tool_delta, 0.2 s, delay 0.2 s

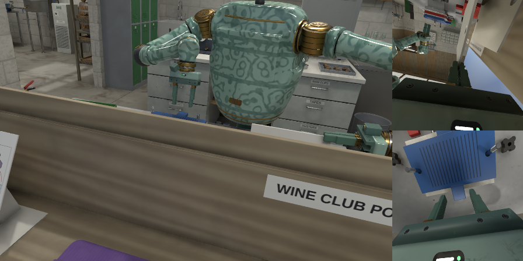R -26 384 1069, -5 98 -17, -96 0 28, 55. L 369 318 693, -96 5 28, -28 -1 -96, 3. Base. Camera 527, 3 42 91, 100 -7 0

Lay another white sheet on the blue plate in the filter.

R578470484500500500500 L483431555499499520497 B500500500
